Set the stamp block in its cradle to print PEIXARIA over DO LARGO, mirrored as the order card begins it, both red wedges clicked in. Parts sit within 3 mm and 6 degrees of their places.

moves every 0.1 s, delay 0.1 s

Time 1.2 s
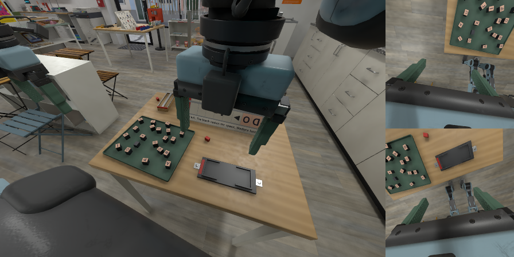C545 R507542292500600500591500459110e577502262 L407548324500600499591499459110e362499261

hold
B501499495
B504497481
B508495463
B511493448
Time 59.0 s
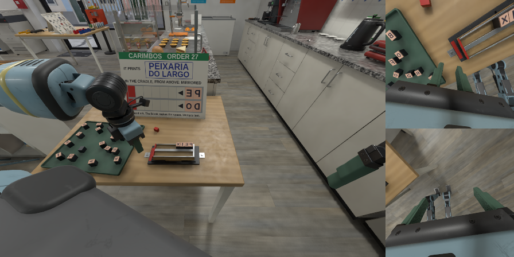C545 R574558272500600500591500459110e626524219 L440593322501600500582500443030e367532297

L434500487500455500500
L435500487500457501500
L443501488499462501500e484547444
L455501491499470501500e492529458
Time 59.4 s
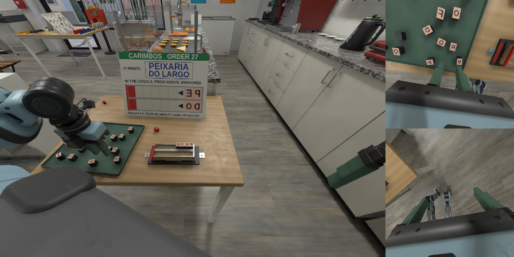C545 R574558272500600500591500459110e626524220 L414593316501600500600499502030e354556271

L470503495500480501500e496513472
L484507498500490501500e498502485
L493509500500496501500e498498492
L498508500
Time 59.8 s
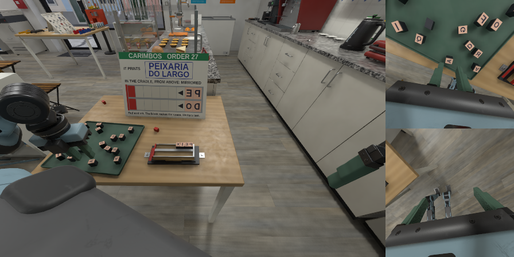C545 R574558272500600500591500459110e626524220 L405595315500600500598500521030e353559262

L500506500
hold
hold
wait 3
L500506500
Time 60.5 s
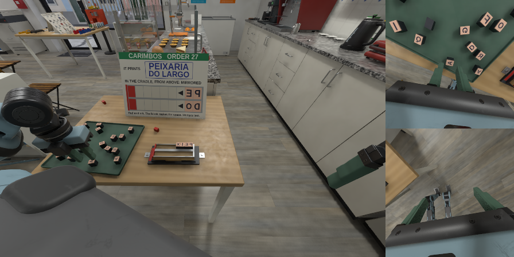C545 R574558272500600500591500459110e626524220 L405597315500600500598500521030e353559262

L500511500
L499515499
L499515500
L500512500
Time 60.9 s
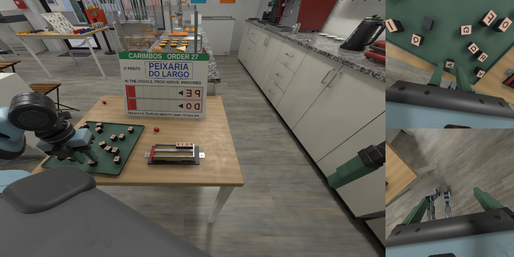C545 R574558272500600500591500459110e626524220 L405602314500600500598500522030e352560260

L501508500
L500505500
L500502501500500500483
hold
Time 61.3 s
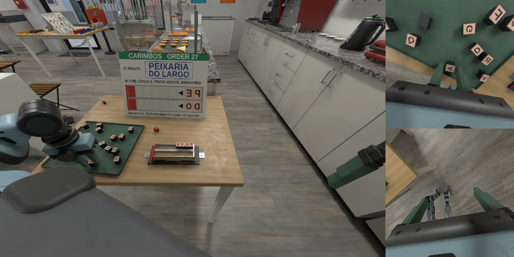C545 R574558272500600500591500459110e626524220 L405605314500600500598500521030e352560260

L500499500
hold
hold
L500498500500500500493
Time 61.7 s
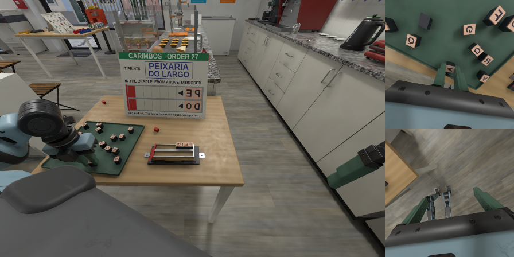C545 R574558272500600500591500459110e626524220 L405605314500600500598500521019e352560260

L500494500500500500504
L500485500
L500477500
L501472500500501500500
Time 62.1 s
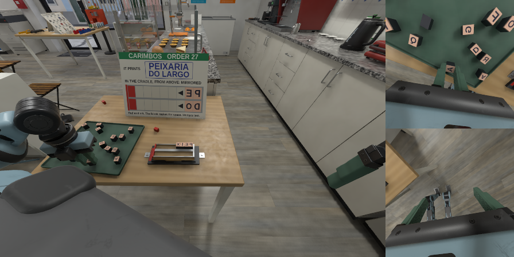C545 R574558272500600500591500459110e626524220 L405600314500600500598500521019e353560261

L504471500500502500500
L512478502500508500500
L522487505499516500500
L537495509499527501500
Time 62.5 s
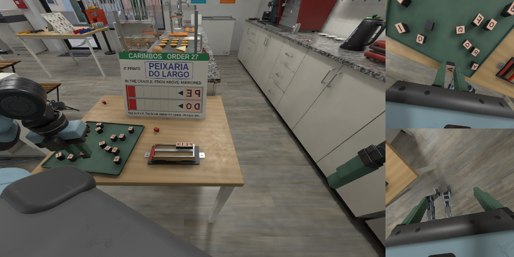C545 R574558272500600500591500459110e626524220 L409590315500600500599500513019e353556269

L551499512500537500500
L562500513500544500500
L567500514500548500500
L569500515500550499500e546450561
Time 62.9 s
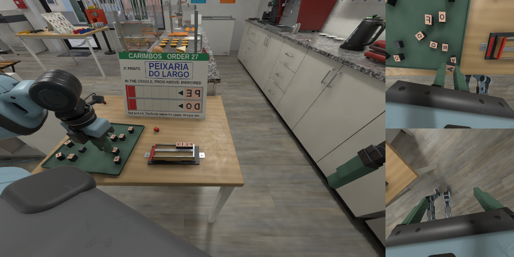C545 R574558272500600500591500459110e626524220 L427589319499600500594501467019e359542286

L569500515500550499500e555460556
L568500515500549499500e562470550
L566500515500547499500
L556501512500540499500
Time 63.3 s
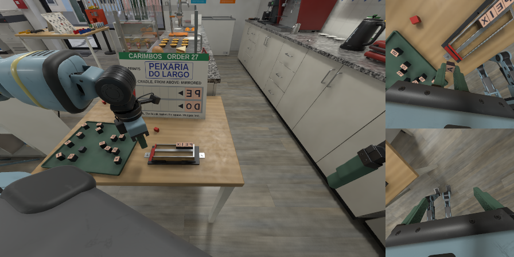C545 R574558273500600500591500459110e626524220 L456589326499600500548500412019e382523311

L543501509500532499500
L527502506500520499500
L514505504500510499500
L506510502500504500500
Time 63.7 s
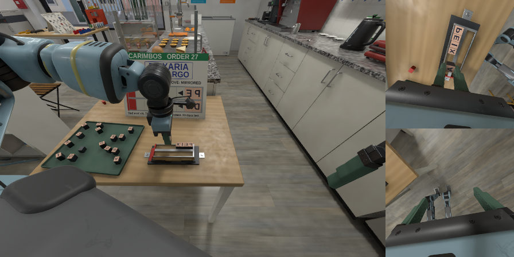C545 R574558272500600500591500459110e625524220 L476590330500600500501500400019e402518321

L501514501
L500512500
L500508500
L500504500
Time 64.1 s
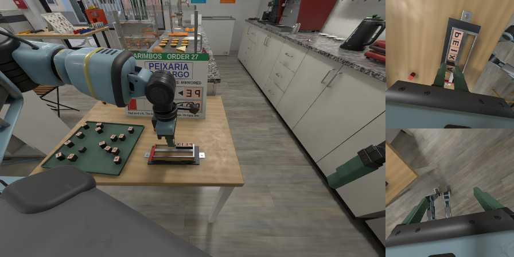C545 R574558272500600500591500459110e626524220 L476595330500600500499500400019e403520322

hold
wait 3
L500501500
L501503500e499504501
L502505500e501506502
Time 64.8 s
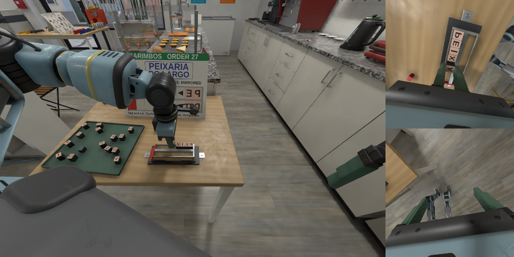C545 R574558272500600500591500459110e626524220 L476596330500600500499500400019e403520322

L502505500
L502505500
L502506500
L502505500
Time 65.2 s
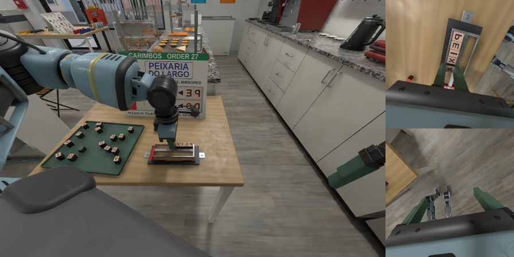C545 R574557272500600500591500459110e626524220 L477598330499600500499500400019e404522323

L501503500
hold
L500501500
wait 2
L500501500500500500510
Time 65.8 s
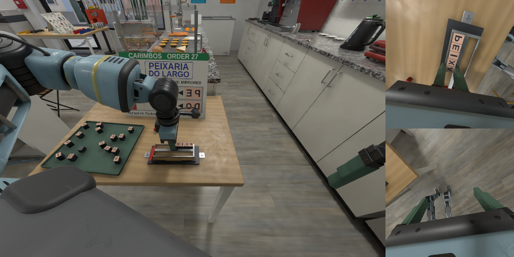C545 R574557272500600500591500459110e626524220 L478599330500600500499500400019e405522323

L500501500500500500506
hold
hold
L500498500
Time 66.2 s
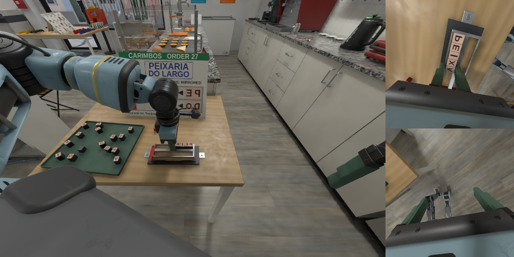C545 R574557272500600500591500459110e626524220 L478599330500600500499500400025e405522323

L500495500
L500490500
L500485500
L498486500
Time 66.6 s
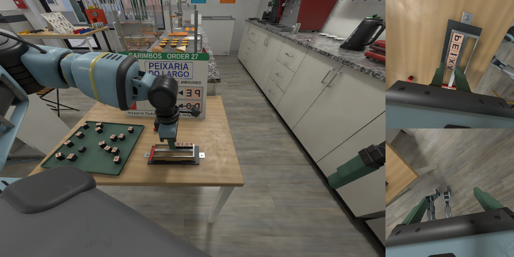C545 R574557272500600500591500459110e626524220 L478595330500600500499500400025e404520322

L495491500
L485496500500501500500
L472499499500502500500
L458500499500503500505
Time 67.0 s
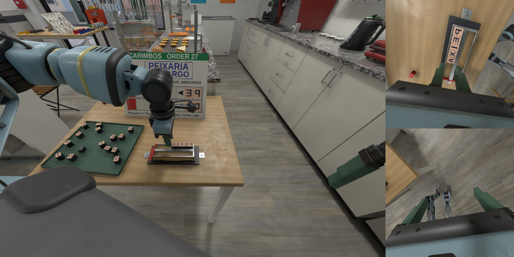C545 R574558272500600500591500459110e625524219 L471593330500600500498500400025e397520319

L445500498500504500500e446517472
L436500498500504500500e441524463
L432500498500504500500e442528455
L433500497500504501500e448531451
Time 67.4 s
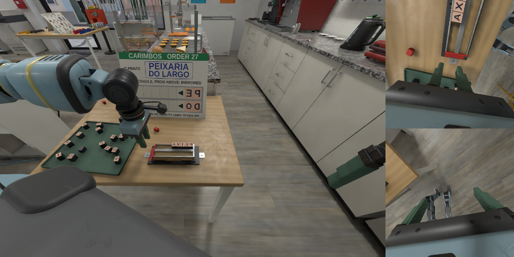C545 R574558272500600500591500459110e626524219 L446593329501600500492500400030e373530304

L437500497500504501500
L447501498500504501500
L460501499
L474503500500501501500
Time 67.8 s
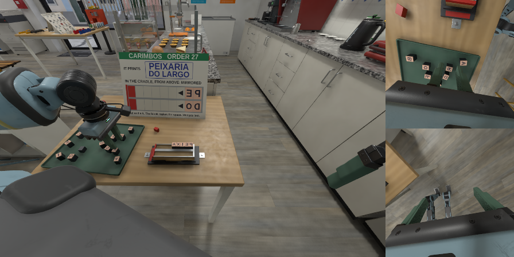C545 R574558272500600500591500459110e626524220 L423593328501600500487500401030e359542286

L487508500
L495510500
L499509501
L500505501
